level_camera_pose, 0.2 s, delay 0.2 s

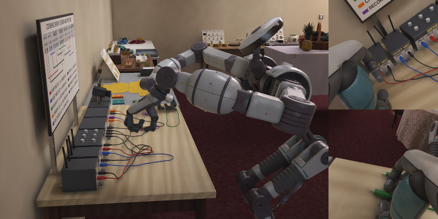R 15 703 2212, 2 94 35, 100 1 -8, 12, tips 24 35 133, 26 81 135, 9 54 93. L -89 490 1249, 4 100 4, 100 -4 0, 7, tips 24 -38 133, 26 -78 136, 8 -54 93. Base. Camera 702, 0 30 95, 100 0 0
R504676803502594535600501492012t500500500i500500500m500500500 L478623562504600504600496500007t500500500i500500500m500500500 B500500500

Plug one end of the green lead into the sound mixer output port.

R504677803502594535600500493016t497497501i499502501 L482619564501600501597500475008t500501500
